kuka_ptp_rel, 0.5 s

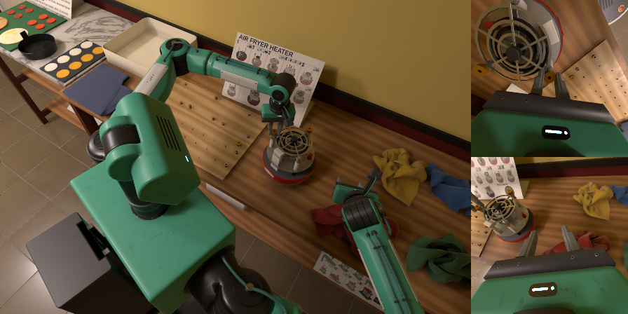R joints 69 69 -68 132 55 -51 39, 567 -216 1101, 69 42 -59, 52 -85 0, 52. L joints 95 32 -93 99 94 -89 -62, 585 111 1048, 0 0 -100, -78 63 1, 22. Torso joints 675. Base. Camera -10 -323 1887, 40 43 -81, 74 -67 1

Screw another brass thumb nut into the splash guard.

R: PTP_REL {A1 -0.19, A2 0.02, A3 -0.08, A4 0.01, A5 -0.26, A6 0.15, A7 0.08}
L: PTP_REL {A1 -1.20, A2 0.11, A3 1.35, A4 0.27, A5 -1.17, A6 -0.82, A7 -56.54}
L: GRIP(0.7)
SET_torso({t1 1.6})
